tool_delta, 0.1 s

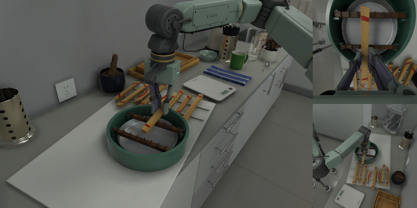R 22 365 547, 1 100 0, -90 1 45, 17. Base. Camera 467, 1 54 84, 100 -2 0

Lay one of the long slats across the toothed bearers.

R540526499499500501492 B500500500
